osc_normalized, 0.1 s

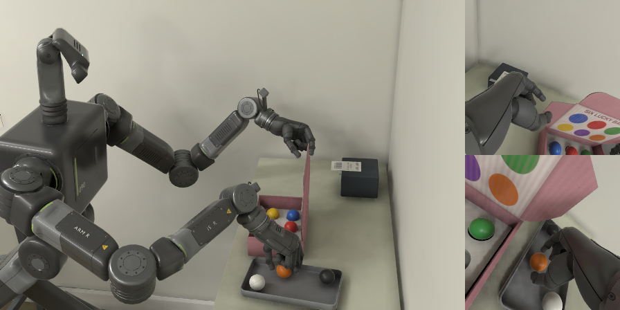R 613 -75 834, 0 0 -100, 100 -3 0, 28, tips 15 17 125, 15 77 126, 6 44 74, -10 40 66, -21 39 59. L 633 271 975, 37 -78 -50, -90 -43 0, 12, tips 15 -28 124, 15 -66 126, 7 -43 74, -10 -40 66, -21 -39 59. Base. Camera 746 -1181 1727, -19 87 -46, 98 19 -5

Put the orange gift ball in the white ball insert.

[0.000, 0.000, 0.000, 0.000, 0.000, 0.000, 0.41, 0.000, 0.000, 0.000, 0.000, 0.000, 0.000, 0.000, 0.000, 0.000, 0.000, 0.000, 0.000, 0.000, 0.000, 0.000, 0.000, 0.000, 0.000, 0.000, 0.000, 0.000, 0.74, 0.000, 0.000, 0.000, 0.000, 0.000, 0.000, 0.000, 0.000, 0.000, 0.000, 0.000, 0.000, 0.000, 0.000, 0.000, 0.000, 0.000, 0.000]
